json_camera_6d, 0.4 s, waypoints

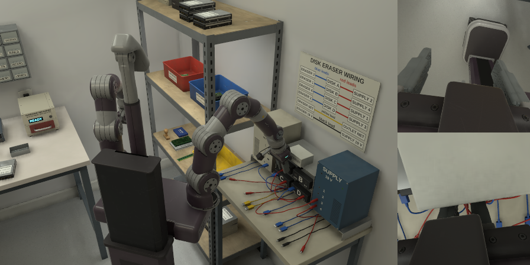R 381 158 1649, 33 72 61, 46 44 -77, 22. L -326 13 1759, 3 86 51, 95 13 -29, 94. Base. Camera 1138, -4 -86 -51
{"right": {"position": [0.381, 0.158, 1.649], "rotation": [0.825, -0.536, 0.180, 0.456, 0.442, -0.772], "gripper": 0.022}, "left": {"position": [-0.326, 0.013, 1.759], "rotation": [0.313, -0.494, 0.811, 0.949, 0.131, -0.286], "gripper": 0.094}, "base": [0.000, 0.000, 0.000]}

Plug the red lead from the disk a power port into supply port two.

{"right": {"position": [0.342, 0.122, 1.634], "rotation": [0.662, -0.607, 0.439, 0.702, 0.299, -0.646], "gripper": 0.022}, "left": {"position": [-0.327, 0.013, 1.758], "rotation": [0.313, -0.494, 0.811, 0.949, 0.131, -0.286], "gripper": 0.094}, "base": [0.000, 0.000, 0.000]}
